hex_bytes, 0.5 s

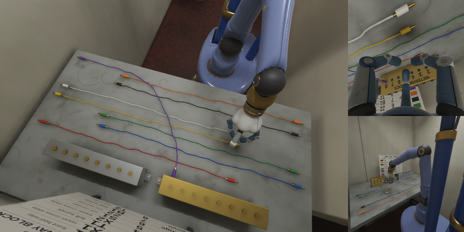R 239 576 120, -6 90 -43, 36 -38 -85, 24, tips 0 -20 133, 17 10 133, -18 10 132. Base. Camera 676, 2 94 35, 100 -2 0

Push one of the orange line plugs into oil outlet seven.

EDD8B778E74FAA03F6D4E800800800800800800800800800800800800
